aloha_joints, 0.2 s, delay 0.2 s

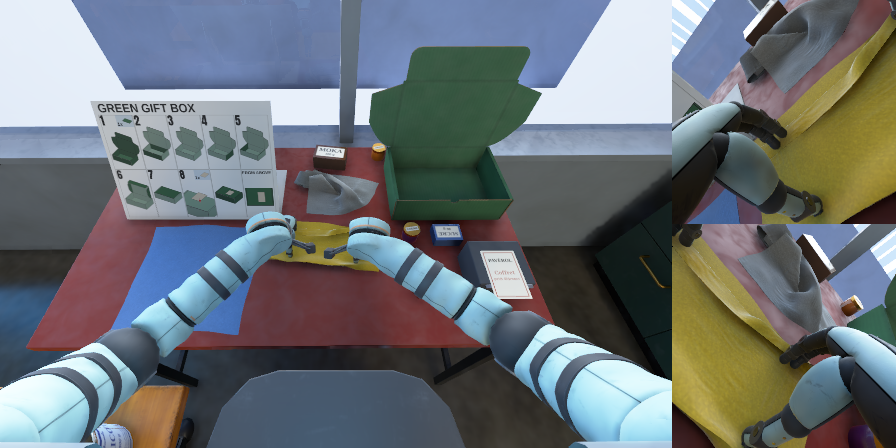R joints 31 13 -47 81 23 -80 79, 488 -50 813, 0 0 -100, 100 0 0, 72, tips 13 -4 104, 17 77 105, 4 83 105. L joints 26 18 -37 84 24 -76 68, 499 114 813, 0 -1 -100, -100 0 0, 64, tips 13 -2 104, 18 -80 105, 4 -76 105. Torso joints 343. Base. Head 0 52. Camera 87 0 1464, 58 0 -81, 0 -100 0
[0.456, 0.311, -0.650, 1.472, 0.424, -1.328, 1.182, 0.79, 0.013, -0.002, 0.104, 0.018, -0.080, 0.105, 0.004, -0.076, 0.105, 0.549, 0.236, -0.812, 1.412, 0.402, -1.400, 1.377, 0.89, 0.013, -0.004, 0.104, 0.017, 0.077, 0.105, 0.004, 0.083, 0.105, 0.343, 0.000, 0.000, 0.000, -0.002, 0.909]

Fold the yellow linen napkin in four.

[0.475, 0.307, -0.648, 1.442, 0.430, -1.314, 1.173, 0.79, 0.013, -0.002, 0.104, 0.018, -0.077, 0.105, 0.004, -0.077, 0.106, 0.565, 0.231, -0.809, 1.384, 0.406, -1.383, 1.367, 0.32, 0.014, 0.026, 0.103, 0.017, 0.058, 0.104, 0.004, 0.069, 0.105, 0.343, 0.000, 0.000, 0.000, -0.001, 0.909]
